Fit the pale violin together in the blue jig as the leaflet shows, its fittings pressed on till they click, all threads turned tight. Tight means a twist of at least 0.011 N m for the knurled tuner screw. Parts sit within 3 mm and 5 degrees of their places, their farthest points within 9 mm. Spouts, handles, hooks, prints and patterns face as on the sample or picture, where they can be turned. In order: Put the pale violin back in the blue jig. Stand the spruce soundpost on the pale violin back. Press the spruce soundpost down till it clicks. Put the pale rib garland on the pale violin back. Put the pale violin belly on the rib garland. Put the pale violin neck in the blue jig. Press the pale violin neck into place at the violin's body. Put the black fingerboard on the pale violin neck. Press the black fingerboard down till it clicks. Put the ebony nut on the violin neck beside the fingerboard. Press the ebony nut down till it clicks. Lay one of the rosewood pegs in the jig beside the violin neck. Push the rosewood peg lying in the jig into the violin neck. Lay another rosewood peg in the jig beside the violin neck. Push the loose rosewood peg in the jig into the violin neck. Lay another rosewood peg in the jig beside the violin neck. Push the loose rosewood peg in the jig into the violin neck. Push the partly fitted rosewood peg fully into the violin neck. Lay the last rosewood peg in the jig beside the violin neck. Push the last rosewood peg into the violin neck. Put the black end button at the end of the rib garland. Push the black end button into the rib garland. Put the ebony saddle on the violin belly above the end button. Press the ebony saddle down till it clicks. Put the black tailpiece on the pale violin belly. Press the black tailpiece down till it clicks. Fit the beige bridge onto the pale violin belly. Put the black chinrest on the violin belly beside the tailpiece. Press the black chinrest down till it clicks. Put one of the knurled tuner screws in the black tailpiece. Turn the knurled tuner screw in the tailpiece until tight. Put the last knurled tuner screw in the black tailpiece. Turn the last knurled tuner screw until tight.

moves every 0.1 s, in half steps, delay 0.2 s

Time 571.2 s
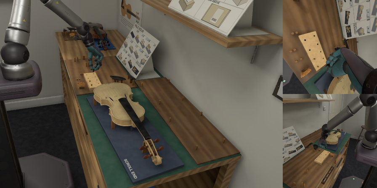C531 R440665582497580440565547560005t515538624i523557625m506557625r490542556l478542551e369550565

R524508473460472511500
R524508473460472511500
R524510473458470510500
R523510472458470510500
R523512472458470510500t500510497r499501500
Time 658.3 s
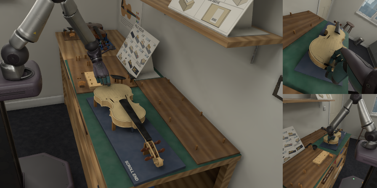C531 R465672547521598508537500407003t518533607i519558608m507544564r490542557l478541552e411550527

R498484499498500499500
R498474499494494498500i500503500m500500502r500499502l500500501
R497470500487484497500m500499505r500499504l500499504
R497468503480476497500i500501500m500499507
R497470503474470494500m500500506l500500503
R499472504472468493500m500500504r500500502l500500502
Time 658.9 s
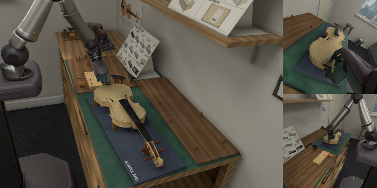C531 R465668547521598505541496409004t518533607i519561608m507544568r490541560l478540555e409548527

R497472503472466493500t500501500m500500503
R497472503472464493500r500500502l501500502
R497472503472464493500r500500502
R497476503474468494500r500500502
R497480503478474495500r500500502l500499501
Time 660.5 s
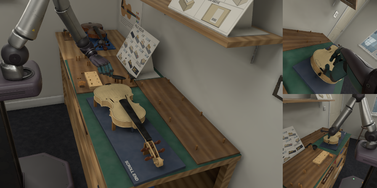C531 R464660548530594484569467436005t543545609i517585619m505546597r490539578l479538564e404546531

Rt496544470i508527485m501574485r495587498l481577510
Rt490526480i505510492l487558485
Rt494510491i501499501m500506495r500512491l497523485
Rt499493504i495481515m499481511r500493505l500505495
Rt495478513i491448526m499433515r502454516l502484510
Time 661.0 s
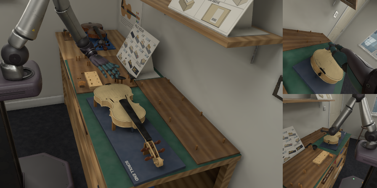C531 R464660548530594484569467436025t559603573i526638603m504648608r483638604l459619589e404546531

Rt484464514i492423518m501405482r505414495l510442512
Rt471457503i497437506m503425457r506419458l516424482
Rt472465495m502467458r505455452l514443462
Rt481477496m501493481r502489471
Rt492491497i500496499m500498493
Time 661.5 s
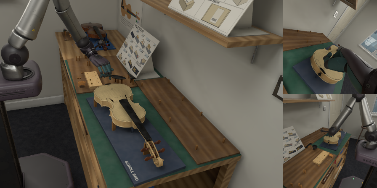C531 R464660548530594484569467436000t532555585i517555626m506545583r490541578l475541577e404546531

Rt496496498i500499500m500500495r500500494l501500494
R496502499t497498498i500499500l500500496
R490510502i500498500l500501497
R483520505i500496499
R477530507500498500500
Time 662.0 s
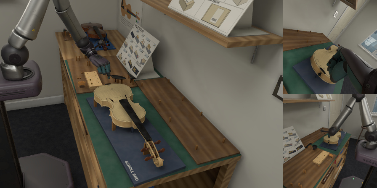C531 R464660548530594484569467436000t521545581i517552626m506544574r490540567l478538561e404547531

R477534507
R481534505
R487532503
R493528499
R496522499
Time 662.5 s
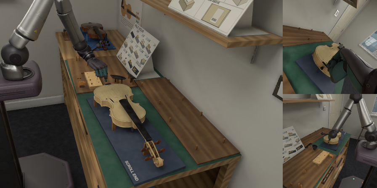C531 R460666550530594485570467436000t521545581i517548625m506544574r490540566l477539560e408550535

hold
hold
hold
hold
hold
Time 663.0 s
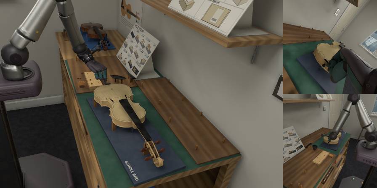C531 R460669550530594485570467436000t521545581i517548625m506544574r490540566l477539560e410552536

R500500497
hold
R501500496
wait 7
R498500496
R499500494
hold
hold
R500498497
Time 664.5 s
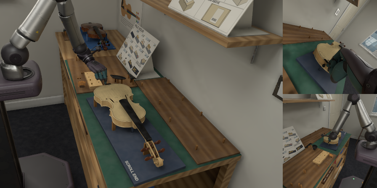C531 R460670549530594485570467436000t521545581i517548625m506544574r490540566l477539560e410552536

R500498497
hold
hold
R497492500
R496486502
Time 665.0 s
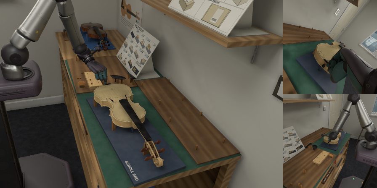C531 R460670549530594485570467436000t521545581i517548625m506544574r490540566l477539560e410552536

R496476502500496500500
R498472499500488500500
R503476497500476500500
R505484494500464500500
R506490492500458500500
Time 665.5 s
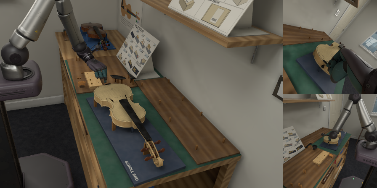C531 R460666550531594486572467439000t521545581i517548625m506544574r490540566l477539560e406549534

R505496491500454500500
R503496493500452500500
R503498493500452500500
R503496493500452500500
R503498493502452501500
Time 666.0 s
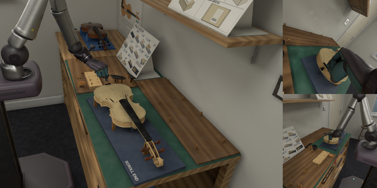C531 R462665549533594495587467463000t521545581i517548625m506544574r490540566l477539560e402545528

R505496491502450501500
R505498491502450501500
R505496491501450498500
R505498494501452498500
R505498494500452500500
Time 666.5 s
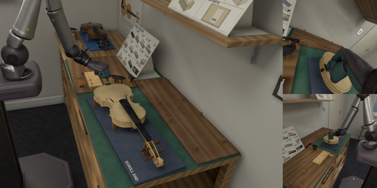C531 R463664548533594506594468493000t521545581i517548625m506544574r490540566l477539560e400543520

R505498494500452500500e507502434
R506496492500450500500e509506428
R505498491500450500500
R503498493500454500500
R505498494501462498500
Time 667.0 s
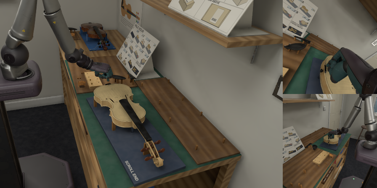C531 R465664548529594517591468524000t521545581i517548625m506544574r490540566l477539560e401543507

R504498495501474498500
R500498497
hold
hold
hold
